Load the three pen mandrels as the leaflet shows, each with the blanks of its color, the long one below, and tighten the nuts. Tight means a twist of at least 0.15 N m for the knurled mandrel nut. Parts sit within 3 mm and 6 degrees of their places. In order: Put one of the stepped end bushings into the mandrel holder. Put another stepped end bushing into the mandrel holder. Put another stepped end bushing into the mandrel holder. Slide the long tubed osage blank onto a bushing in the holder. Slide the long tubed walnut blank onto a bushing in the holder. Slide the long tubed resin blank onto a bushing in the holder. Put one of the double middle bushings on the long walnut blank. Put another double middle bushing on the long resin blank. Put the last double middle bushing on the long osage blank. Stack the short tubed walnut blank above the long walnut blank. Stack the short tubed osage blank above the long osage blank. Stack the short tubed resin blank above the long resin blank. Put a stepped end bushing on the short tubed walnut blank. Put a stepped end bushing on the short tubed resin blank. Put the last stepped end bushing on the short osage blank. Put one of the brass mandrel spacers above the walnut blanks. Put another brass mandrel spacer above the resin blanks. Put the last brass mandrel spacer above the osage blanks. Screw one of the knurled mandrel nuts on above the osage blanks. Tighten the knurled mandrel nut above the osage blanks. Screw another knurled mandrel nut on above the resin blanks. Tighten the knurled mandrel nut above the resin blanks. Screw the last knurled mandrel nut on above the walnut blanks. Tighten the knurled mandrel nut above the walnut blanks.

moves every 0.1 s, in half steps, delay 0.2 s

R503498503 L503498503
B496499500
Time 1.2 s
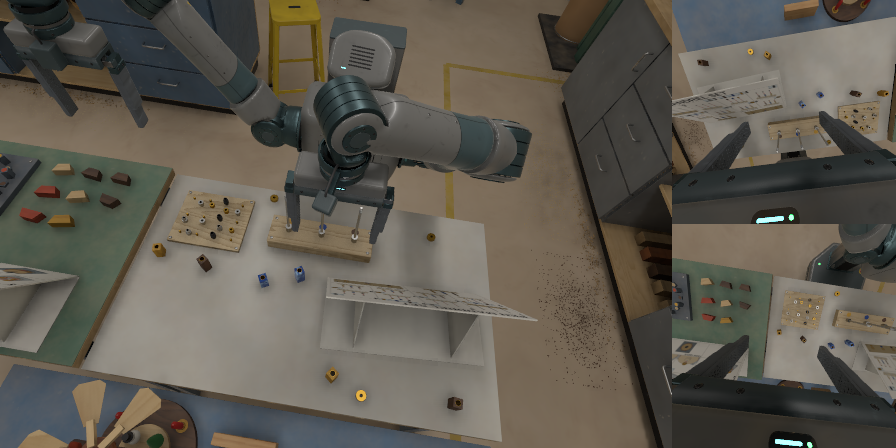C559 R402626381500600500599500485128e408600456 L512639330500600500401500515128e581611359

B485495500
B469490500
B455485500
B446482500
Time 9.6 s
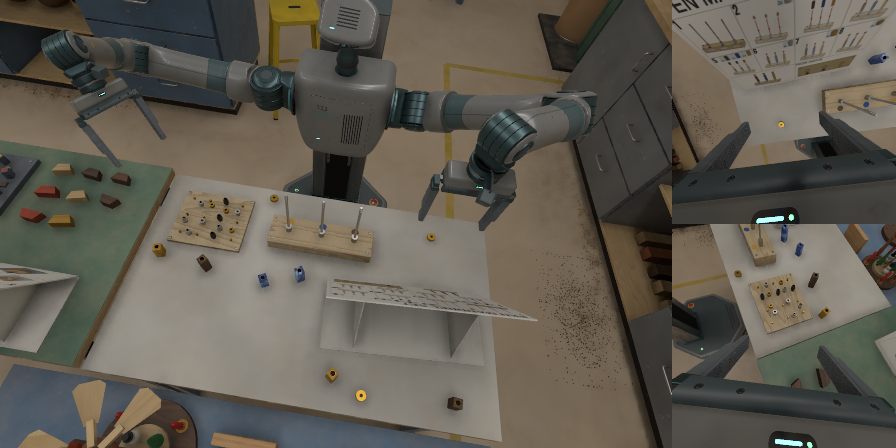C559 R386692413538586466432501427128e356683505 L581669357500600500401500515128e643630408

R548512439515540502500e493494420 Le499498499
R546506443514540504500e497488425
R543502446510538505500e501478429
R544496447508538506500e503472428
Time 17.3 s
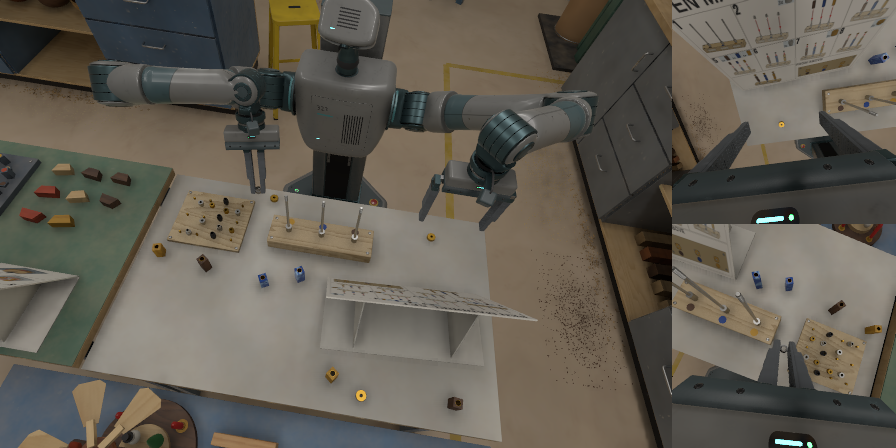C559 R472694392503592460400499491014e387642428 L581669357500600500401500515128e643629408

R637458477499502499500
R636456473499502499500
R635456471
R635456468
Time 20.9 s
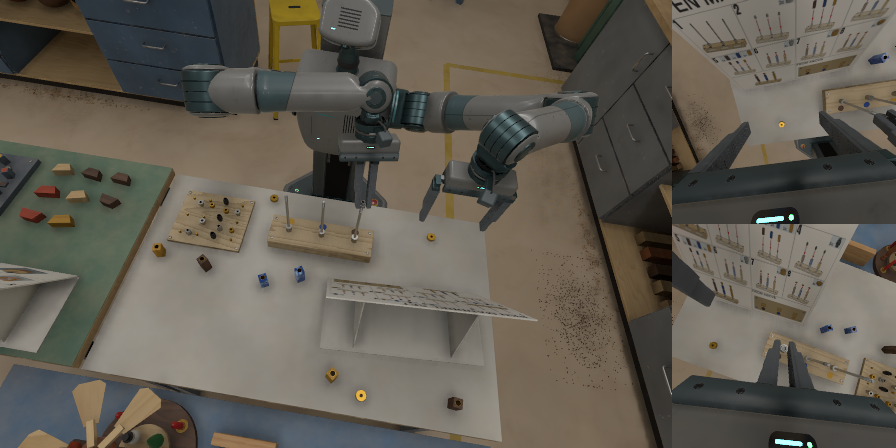C559 R531678371502592461400500493014e445625405 L581669357500600500401500515128e643629408

R499516501
R499536501e498512491
R499560501
R500586503
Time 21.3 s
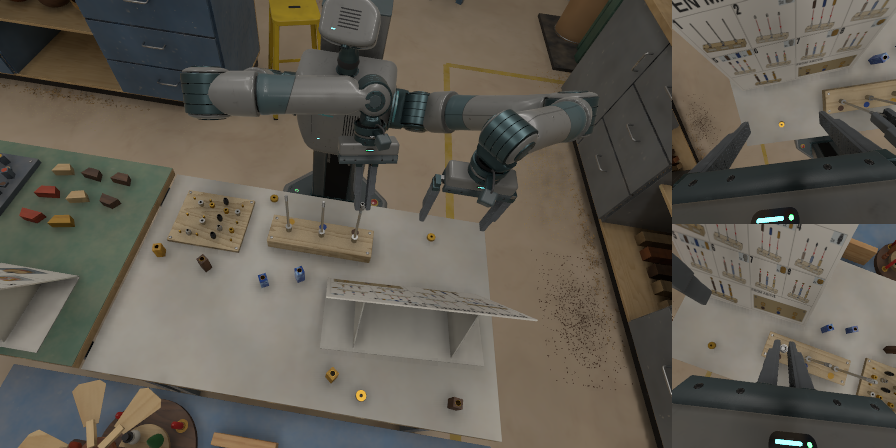C559 R531681371502592461400500493014e445626404 L581669357500600500401500515128e643629408

R500606503
R500618503
R499620501
R499612501
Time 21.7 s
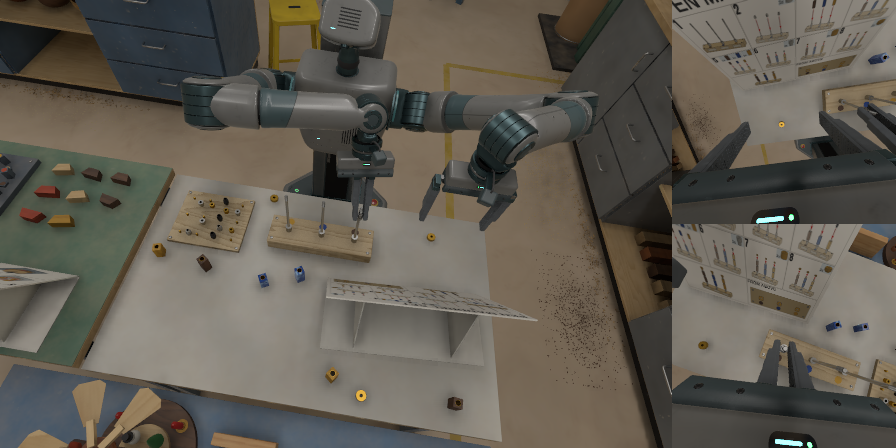C559 R531696371503592461400500493015e445632400 L581669357500600500401500515128e643629408

R500598503
R500574503
R500550503
R500526503
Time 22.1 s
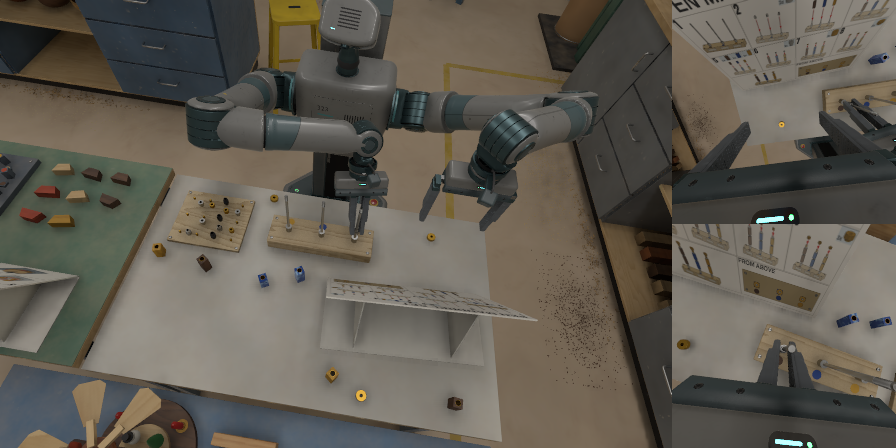C559 R531714371502592461400500493015e445640395 L581669357500600500401500515128e643629408

hold
hold
hold
hold
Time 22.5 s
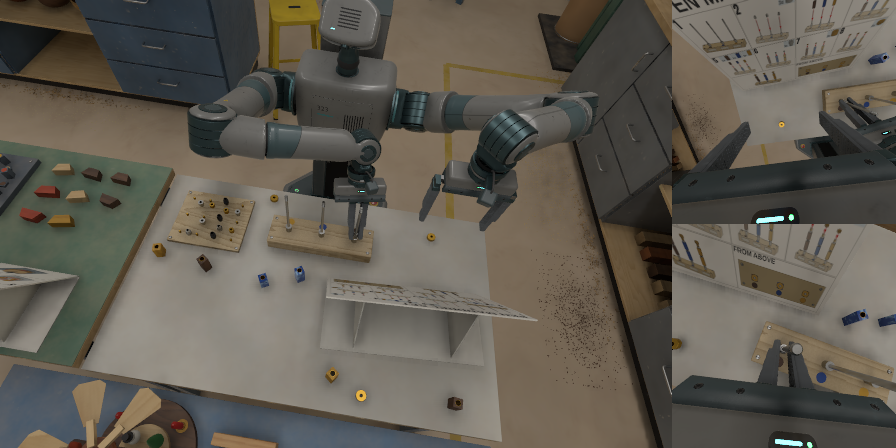C559 R531716371502592461400500493014e446642394 L581669357500600500401500515128e643629408

R498498504500500500515
R498498504500500500512
hold
R499498501
R496494514
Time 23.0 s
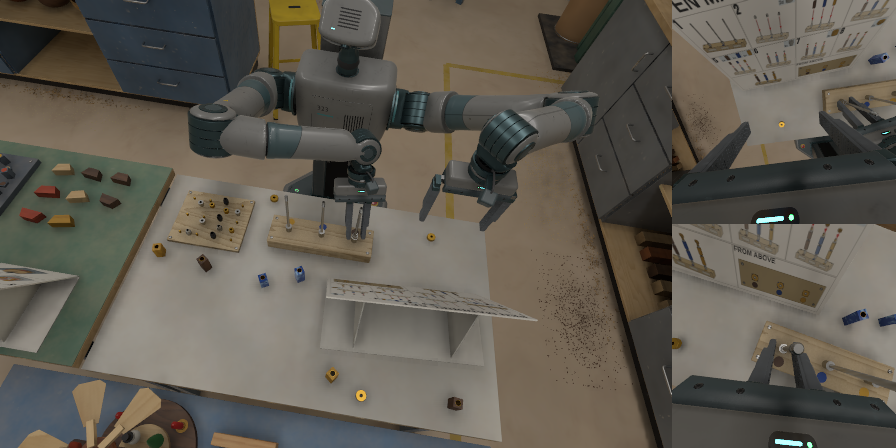C559 R531716371502592461400500493026e446642394 L581669357500600500401500515128e643629408

R496488535
R482476558499504499500
R459466574499510499500e474458528
R425460572500520500500
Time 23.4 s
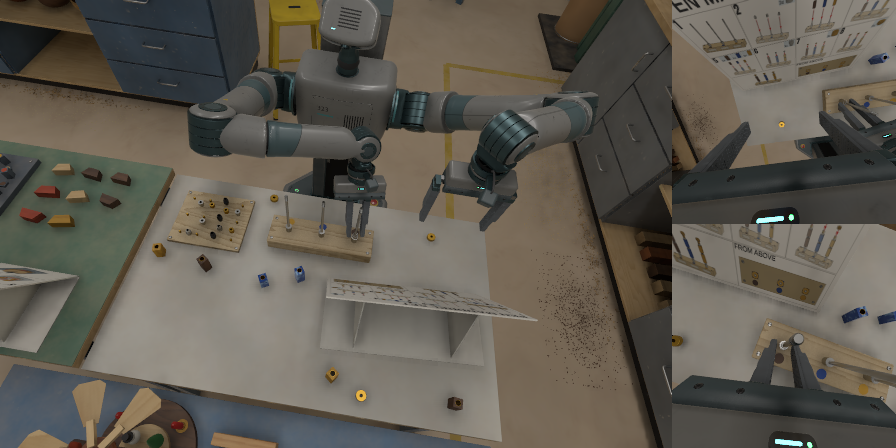C559 R531715375502592461400500494026e446640395 L581669357500600500401500515128e643629408

R393460555500528500500
R373460538501534501500
R360462526500538500500
R357462523503540500500
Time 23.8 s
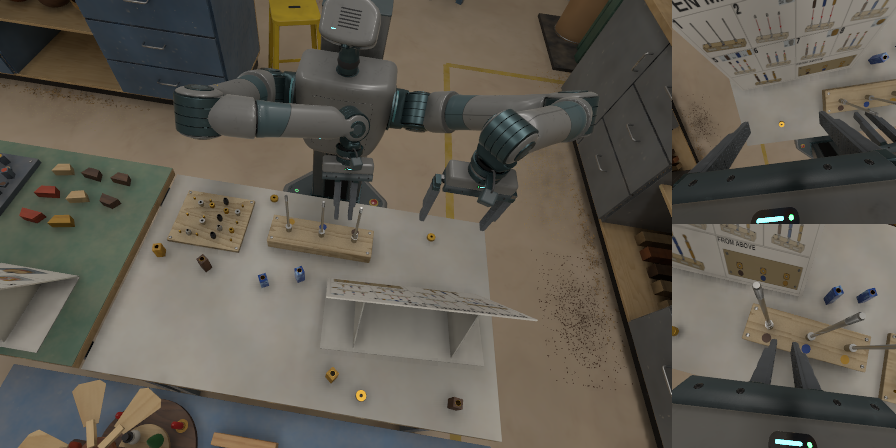C559 R514708385497592460400500509026e435633401 L581669357500600500401500515128e643629408

R354462522501540501500e387486563
R354466520501540501500e390490568
R353470515501542501500e389496571
R352478511500542500500
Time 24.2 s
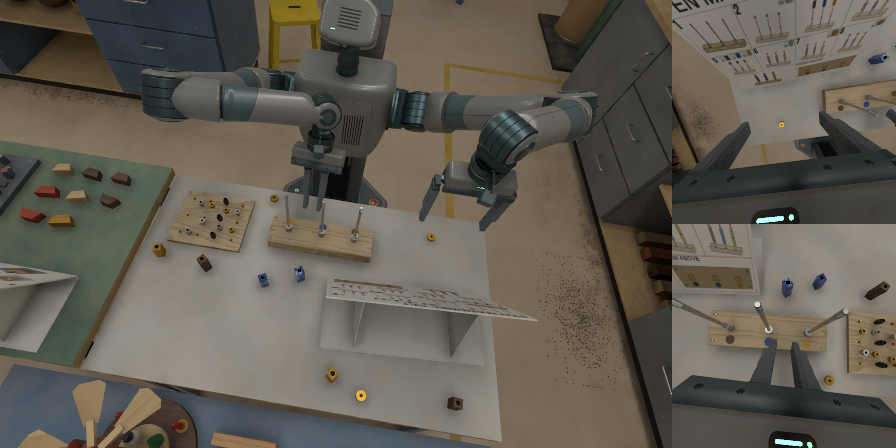C559 R492703388489592462404500530026e418631411 L581669357500600500401500515128e643630408

R351488507501542501500
R350498499501542501500
R352508492501542501500
R354518486500542500500e408546562
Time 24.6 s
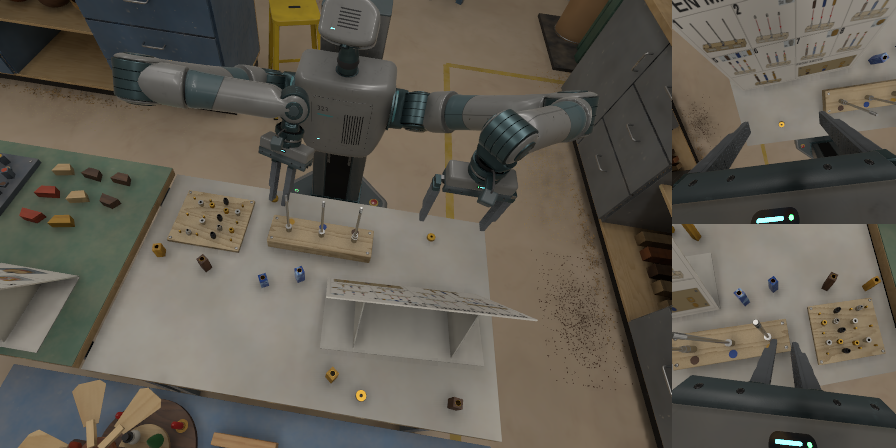C559 R468701388481592466414500550026e400633422 L581669357500600500401500515128e643630408

R357526480500542500500
R360532477499540501500
R361536473500540503500
R363538472500540503500
